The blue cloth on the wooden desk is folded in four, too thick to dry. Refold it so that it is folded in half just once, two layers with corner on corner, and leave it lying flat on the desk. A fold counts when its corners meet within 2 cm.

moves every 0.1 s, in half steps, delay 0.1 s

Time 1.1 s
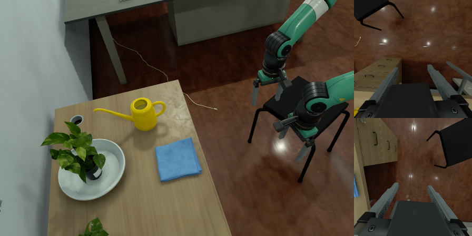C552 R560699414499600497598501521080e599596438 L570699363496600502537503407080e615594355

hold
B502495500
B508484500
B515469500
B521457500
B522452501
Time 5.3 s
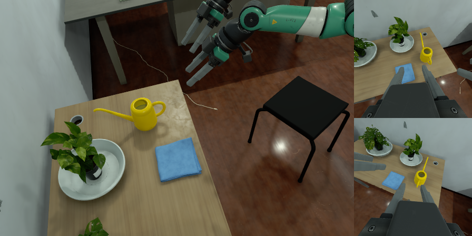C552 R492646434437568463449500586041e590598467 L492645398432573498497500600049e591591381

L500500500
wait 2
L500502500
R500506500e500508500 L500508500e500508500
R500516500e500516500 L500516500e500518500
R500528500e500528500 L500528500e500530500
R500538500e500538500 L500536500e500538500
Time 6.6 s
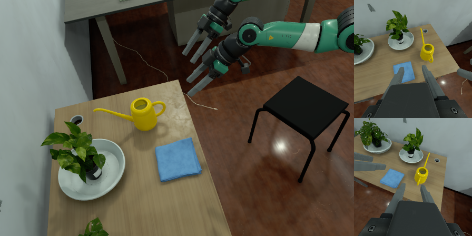C552 R492658434437568463449500586041e590608467 L492658398432573498497500600049e591602381

R500556500e500554500 L500556500e500554500
R500556500e500554500 L500556500e500554500
R500554500e500554500 L500554500e500554500
R500552500e500554500 L500552500e500554500
R500554500e500554500 L500554500e500554500
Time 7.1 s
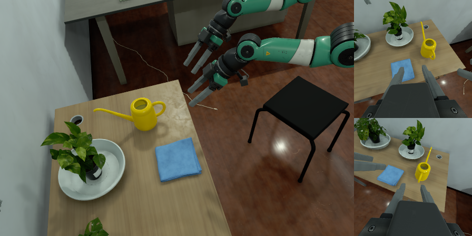C552 R492670434437568463449500586041e590620467 L492670398432573498497500600049e591613381

R500554500e500554500 L500554500e500554500
R500552500e500554500 L500552500e500554500
R500552500e500554500 L500552500e500554500
R500552500e500554500 L500552500e500554500
R500556500e500554500 L500556500e500554500
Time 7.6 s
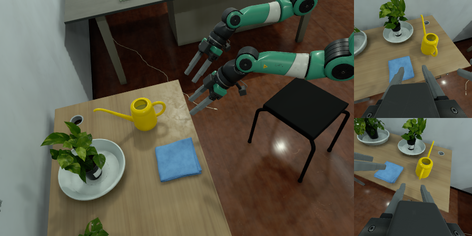C552 R492682434437568463449500586041e590631467 L492681398432573498497500600049e591624381

R500554500e500554500 L500554500e500554500
R500554500e500554500 L500554500e500554500
R500552500e500554500 L500552500e500554500
R500552500e500554500 L500554500e500554500
R500554500e500554500 L500554500e500554500
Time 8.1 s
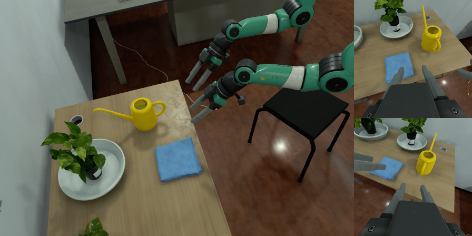C552 R492693434437568463449500586041e590643467 L492693398432573498497500600049e591636381

R500554500e500554500 L500554500e500554500
R500554500e500554500 L500552500e500554500
R500554500e500554500 L500554500e500554500
R500554500e500554500 L500554500e500554500
R500552500e500554500 L500552500e500554500
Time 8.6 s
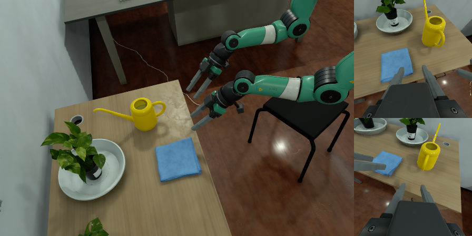C552 R492704434437568463449500586041e590654467 L492704398432573498497500600049e591647381

R500554500e500554500 L500554500e500554500
R500554500e500554500 L500554500e500554500
R500552500e500554500 L500552500e500554500
R500546500e501554501 L500546500e503554500
R500538500e501550501 L500536500e503552500
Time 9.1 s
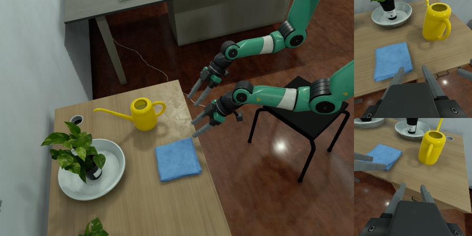C552 R492716434437568463449500586041e590665467 L492715398432573498497500600049e591659381

R500528500e501538501 L500528500e503540500
R500516500 L500516500e500522500
hold
hold
R500502500
hold
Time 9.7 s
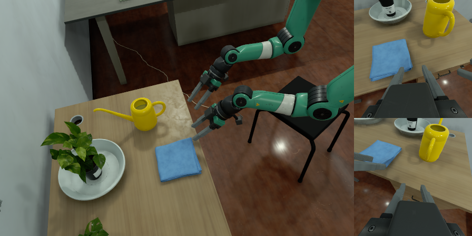C552 R492720434437568463449500586041e590673467 L492720398432573498497500600049e591666381

L500502500
hold
L497506494501500496500
L488516486504498490500
L481524480504498484500
L478528477505498483500
L479526481503498481500
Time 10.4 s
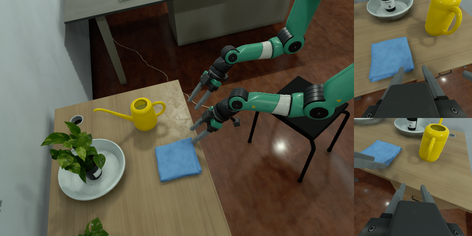C552 R492720434437568463449500586041e590673467 L490722395436577499496499600049e588664381

L484524485503498481500
L487520491502498483500
L491516495501498484500
L494512497501500487460
L496506499500500492460
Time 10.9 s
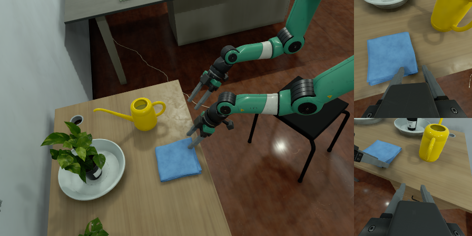C552 R492720434437568463449500586041e590673467 L486727393446584499494497600049e578658381

L499502499501500496460
hold
L501500501500500500467
hold
hold
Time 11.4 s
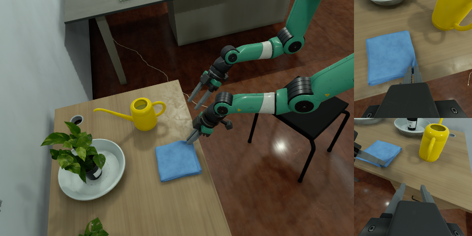C552 R492720434437568463449500586041e590673467 L486727393448586500494497600003e575656381

hold
L497492497497504506500
L491474495493512513500
L487456491488520522500
L482448487483526525500
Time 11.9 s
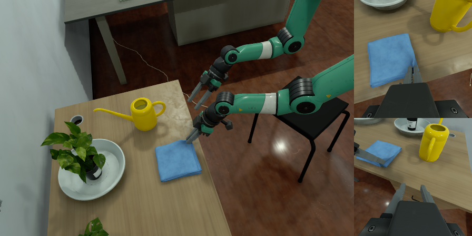C552 R492720434437568463449500586041e590673467 L485725392445583500498499600003e576657381

R498500482499502499500 L478448483478530524500
R492500449498506496500 L474450478477532519500
R487500420497510492497 L469452474471534514500
R485502407497510492500 L465454468466538510500
R485502410495510490500 L459454462458544507500
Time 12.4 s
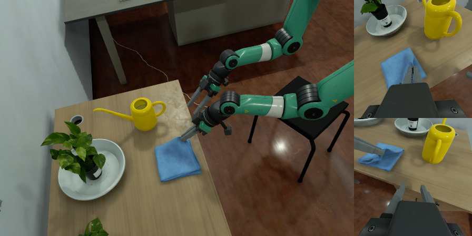C552 R490720425438570464452502588041e588672466 L480714388434575501520517597003e581661379

R487504417497510489500 L456456454452550505500
R488502424497512489500 L454460447448552504500
R490504431497512489500 L455466445449550502500
R493504439497510489496 L461476451453546501500
R495508446497510489500 L470484456457540499500
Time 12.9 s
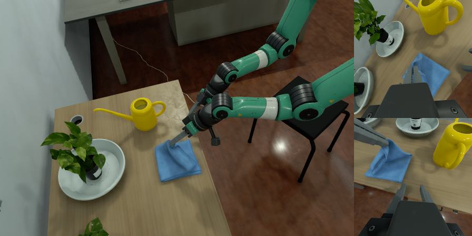C552 R488721408440573468460508591034e579670458 L471706378431573499549547573003e575657375

R495508452498508487500 L474490460462536497500
R495512455498510487500 L480494463466532493500
R495512461500508489500 L483494465470528491500
R496516466500510489500 L486496468474526487500
R499514475500508492497 L490498475480520490500
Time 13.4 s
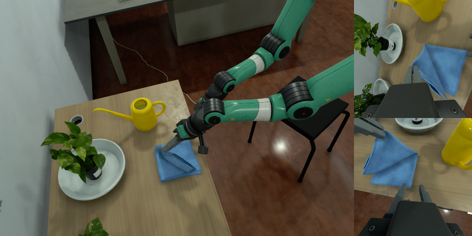C552 R486723398444578471468512594034e571666450 L466704370434575497566560544003e568651372

L495500485488512492500
R500502494500502497500
R500500500 L500500500
hold
hold
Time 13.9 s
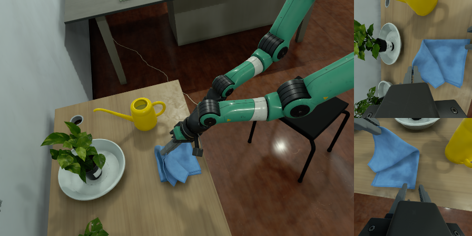C552 R486725396446580472471513595031e568663447 L465704367437577496572560535003e564647371

hold
hold
hold
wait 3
R493512499502506489500
R487522499505512480500
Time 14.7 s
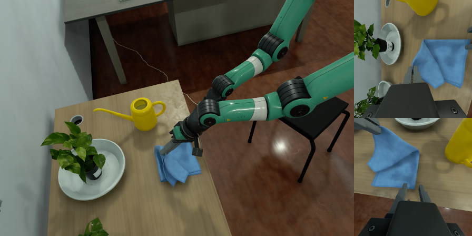C552 R486725396446580472471513595031e568663447 L465704367437577497572560535003e564646371

R487524499505512477500
R492520500503508481500
R500516503502502489500
R501514501502500491500
R500510500
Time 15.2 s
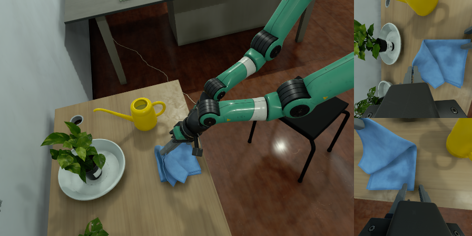C552 R484729396455587477478514597031e560657442 L465704368437577496572560535003e564646371

R500508500500500497490
R500502494
R501502490500500500484
R502502486
R502502486500500500494
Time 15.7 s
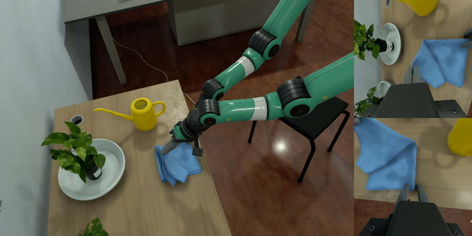C552 R485730396457588478479514597016e558655441 L465704368437577497572560535003e564646371

R502502491
R504502493500500500495
R504502490500498500495
R504502490
hold
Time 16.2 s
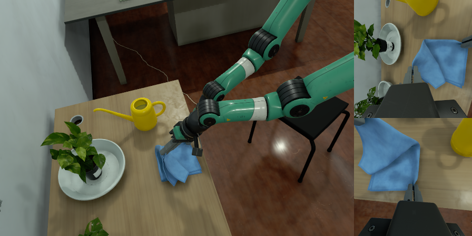C552 R485730393457588478478514597003e558654440 L465704368437577496572560535003e564646371

hold
hold
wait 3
R489476500506480514500 L502492486496502504500
R477452501514460529500 L502484472493504510500
R466432501520446540500 L502478459491504513500
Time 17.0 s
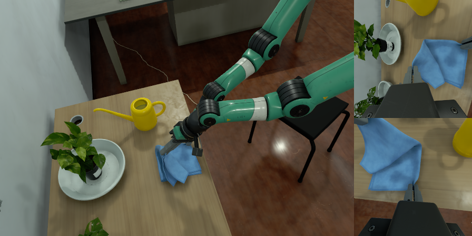C552 R485730393457587477476513596003e558654439 L465704367437577496572560535003e564647371

R462428503523444543500 L501476455489504515500
R458428502527446541500 L499476453489504512500
R458432502531448540500 L499480453491502510500
R456438500534450537500 L499480450490502507500
R455442499535452532500 L499482450490502505500
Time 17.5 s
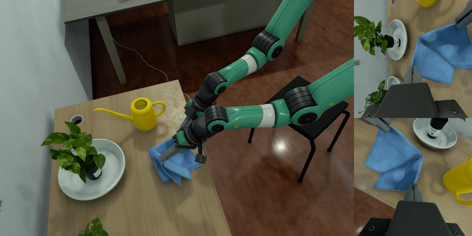C552 R477715393443577472441485579003e562659444 L465699358430571493567569529003e569652367

R452448499537454528500 L498484449490502502500
R450450498538456527500 L496486448490502499500
R450454498538458524500 L496486445491502498500
R450456498539460522500 L496486445490502496500
R449458497538460521500 L496488445491500495500
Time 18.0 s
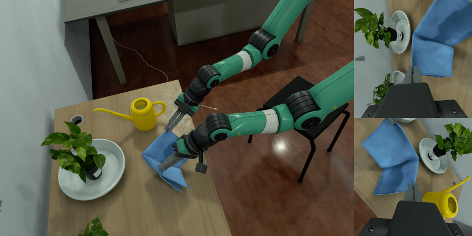C552 R467704393437572471425453547003e558655443 L465696347429570490566571523003e569651363

R446460497539462520500 L495488444493500493500
R446464497539462520500 L495490441493500490500
R445466495538464518500 L494488438494502489500
R442470495538464518500 L492490438494502486500
R442474495535468515500 L492492441495502485500
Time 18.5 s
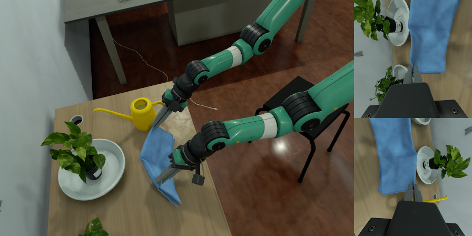C552 R456696392434570473425434509003e549646439 L464693335433573486570569519003e565645358

R459482498526478510500 L495494458
R480490498
R497498500504496501500 L503500494
hold
hold
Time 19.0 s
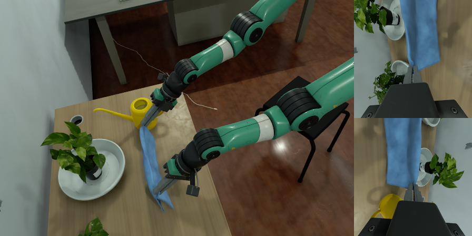C552 R448693391434570475430429487003e541633436 L463692327438577485575564517003e560636353

hold
hold
hold
hold
hold
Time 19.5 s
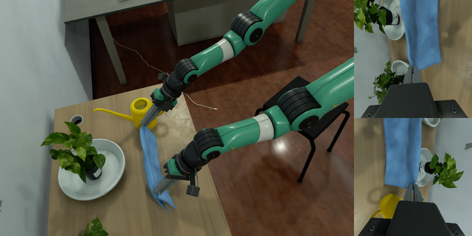C552 R448692391433570474431429487003e541634436 L463692327438577485575564517003e559636353

hold
hold
R504512501 L503512500499500501500
R509522502 L507522501
R514530502501500499500 L511530502499500504500
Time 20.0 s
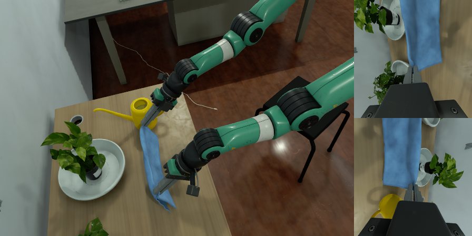C552 R448693391433570474431429487003e541634436 L463692327437577485575564517003e560636353

R519530503 L516530504499500507500
R523526505503500494500 L523526505499500510500
R533524508502500491500 L533524508498500511500
R542522511504500490500 L542522511496500510500
R549522512504500490500 L549522512498500509500
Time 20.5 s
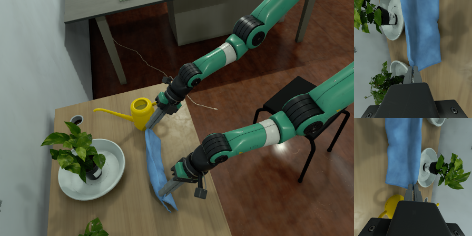C552 R452698392435572475429431486003e544638437 L467698328434573484571568517003e566646355

R551526512 L551524512499500507500
R551528512500500500500 L554528512
R554534512499500504500 L554534512
R556536513497500506500 L556538513499502501500
R557542515 L556542513
